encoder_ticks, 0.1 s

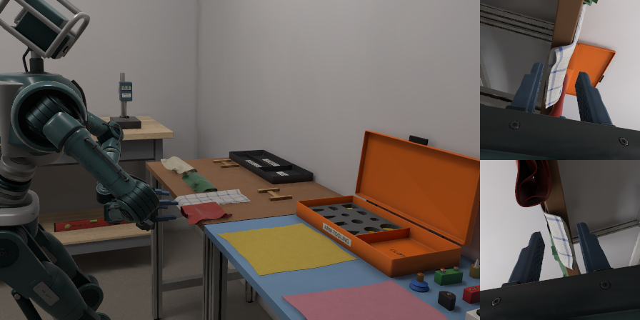R joints 45 31 -110 110 -49 -80 20, 421 -46 -5, 96 25 -14, -14 -2 -99, 39. L joints 58 29 -126 111 -45 -86 29, 422 59 -2, 95 -28 -13, 13 -3 99, 39. Torso joints 367. Base. Camera 11 -1525 526, 39 89 -23, 92 -39 3
2564,2401,799,3297,1487,1140,2274,39,2714,2377,619,3311,1537,1070,2381,39,367,0,0,2048

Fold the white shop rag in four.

2568,2401,800,3289,1489,1153,2279,39,2718,2380,622,3306,1540,1081,2385,39,367,0,0,2048
